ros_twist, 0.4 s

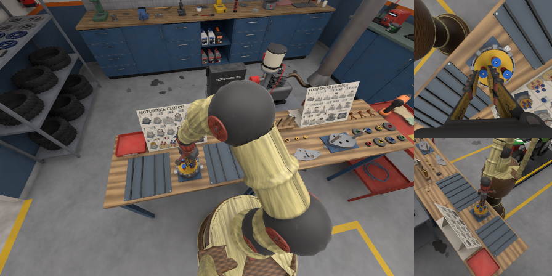R 419 195 119, 0 0 -100, 65 76 0, 21. Base. Camera 46 180 926, 55 -11 -83, -20 -98 0

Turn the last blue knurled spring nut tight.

twist: {linear: {x: 0.000, y: 0.000, z: 0.000}, angular: {x: 0.01, y: 0.01, z: -2.09}}
gripper: {position: 0.012}
cmd_vel: {linear: {x: 0.000, y: 0.000}, angular: {z: 0.000}}
